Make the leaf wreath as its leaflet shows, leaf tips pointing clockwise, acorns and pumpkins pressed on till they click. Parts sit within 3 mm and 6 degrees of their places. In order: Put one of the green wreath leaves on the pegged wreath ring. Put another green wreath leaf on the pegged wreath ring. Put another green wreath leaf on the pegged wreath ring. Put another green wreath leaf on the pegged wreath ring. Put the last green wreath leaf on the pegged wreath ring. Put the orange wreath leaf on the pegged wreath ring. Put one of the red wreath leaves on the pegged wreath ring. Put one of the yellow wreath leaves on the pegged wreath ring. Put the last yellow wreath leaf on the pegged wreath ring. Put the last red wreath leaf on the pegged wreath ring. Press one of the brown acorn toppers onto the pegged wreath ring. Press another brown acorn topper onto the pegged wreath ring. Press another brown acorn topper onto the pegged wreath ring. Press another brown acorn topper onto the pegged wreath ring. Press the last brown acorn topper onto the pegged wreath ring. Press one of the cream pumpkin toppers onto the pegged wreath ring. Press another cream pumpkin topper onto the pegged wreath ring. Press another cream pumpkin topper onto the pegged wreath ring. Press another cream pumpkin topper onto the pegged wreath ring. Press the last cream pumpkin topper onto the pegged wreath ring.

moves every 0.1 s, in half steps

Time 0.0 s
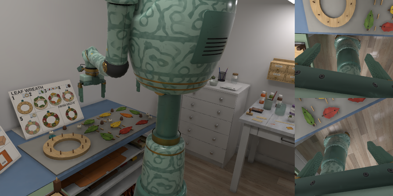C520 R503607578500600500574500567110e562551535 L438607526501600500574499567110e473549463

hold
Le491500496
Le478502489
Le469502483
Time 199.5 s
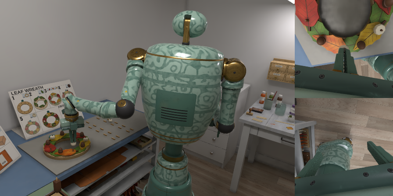C520 R616692606500600501597500475110e613637534 L413666515501600501588499548004e480605493

L502522484
L501508496498500500500
hold
hold
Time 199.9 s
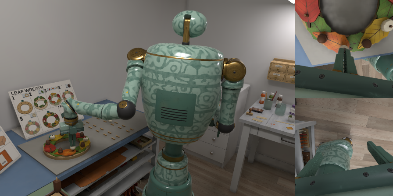C520 R616692606500600501597500475110e613637534 L413669513501600500588499548004e481606494

L499502504
L499504504
L500508502
L500510500
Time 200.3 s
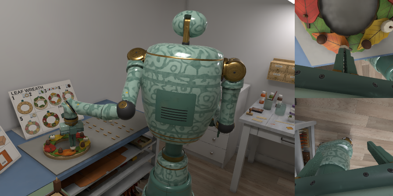C520 R616692606500600501597500475110e613637534 L413670513501600500588499548004e481606494

L500512500
L500514500
L500510500
hold
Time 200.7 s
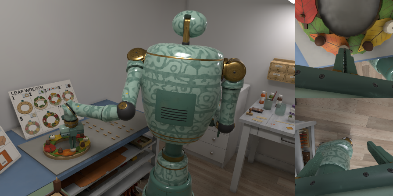C520 R616692606500600501597500475110e613637534 L413672513501600500588499548004e481607495

hold
L500510500
L500520500
L500522500
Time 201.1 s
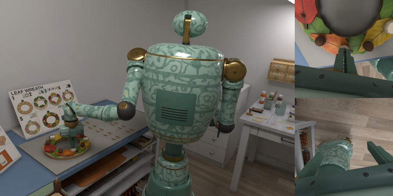C520 R616692606500600501597500475110e613637534 L413673513501600499588500548004e481608495

hold
L500508502
L500496502
L500494502
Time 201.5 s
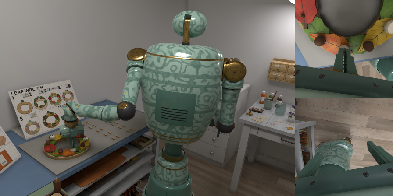C520 R616692606500600501597500475110e613637534 L413673513501600499588499548004e481607495

hold
hold
L500496500
L500496500500500500512
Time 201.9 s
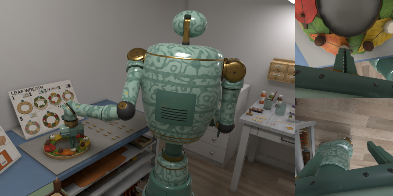C520 R616692606500600501597500475110e613637534 L413672513501600500588499548004e481607495

hold
L500498500
hold
hold
hold
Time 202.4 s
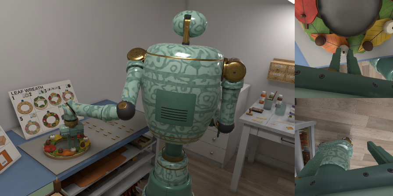C520 R616692606500600501597500475110e613637534 L413672513501600499588499548016e481607495

L501478506e501496496
L500460516e496488491
L499462549e482492496
L496476585e468502507
